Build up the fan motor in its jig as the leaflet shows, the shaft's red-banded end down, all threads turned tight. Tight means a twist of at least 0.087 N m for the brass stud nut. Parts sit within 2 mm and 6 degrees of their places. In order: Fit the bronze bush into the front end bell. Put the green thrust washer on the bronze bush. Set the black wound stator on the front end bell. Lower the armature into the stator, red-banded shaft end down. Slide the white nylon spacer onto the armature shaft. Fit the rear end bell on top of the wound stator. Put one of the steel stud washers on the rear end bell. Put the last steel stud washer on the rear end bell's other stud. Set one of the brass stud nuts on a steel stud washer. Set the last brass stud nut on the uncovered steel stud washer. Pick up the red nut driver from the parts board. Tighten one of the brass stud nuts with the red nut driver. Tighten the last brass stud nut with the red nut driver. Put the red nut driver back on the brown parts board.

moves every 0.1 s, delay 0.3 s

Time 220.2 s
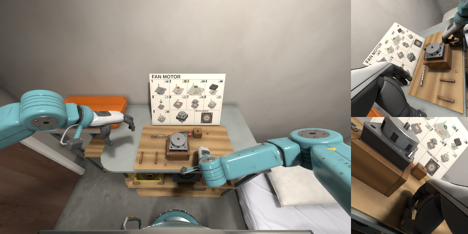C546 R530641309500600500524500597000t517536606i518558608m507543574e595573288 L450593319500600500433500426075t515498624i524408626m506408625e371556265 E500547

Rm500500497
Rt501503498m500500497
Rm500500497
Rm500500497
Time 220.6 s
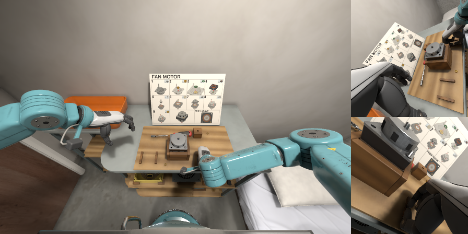C546 R530641309500600500524500597000t517535606i519557607m507543573e595573288 L450593319500600500433500426075t515498624i524408626m506408625e371556265 E500547

Rm500500497
R500499500m500500497
R500497500
R500492500t500503499i500497499m500500497
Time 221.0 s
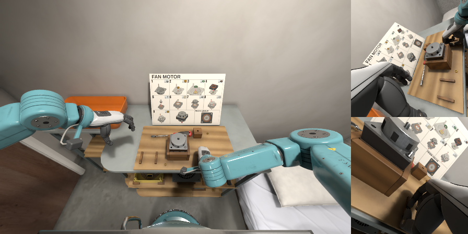C546 R530641309500600500524500597000t518535606i519557607m507543569e595573288 L450593319500600500433500426075t515498624i524408626m506408625e371556265 E500547

R499482501500502500500
R498471502500504500500
R493460505500507500500t500502499i500498499m500501500e491487512
R487454508500510500500m500501501e481485517
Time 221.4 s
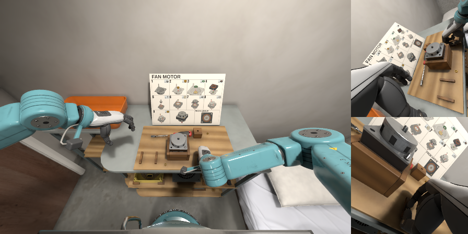C546 R530638308500600500524500597000t518535606i519557607m507543566e595572288 L450593319500600500433500426075t515498624i524408626m506408625e371556265 E500547

R478454514500513500500m500501502e469481522
R470460520500514500500m500500502e458471526
R463468525500515500500m500500502e449464527
R459476527500515499500e445462522
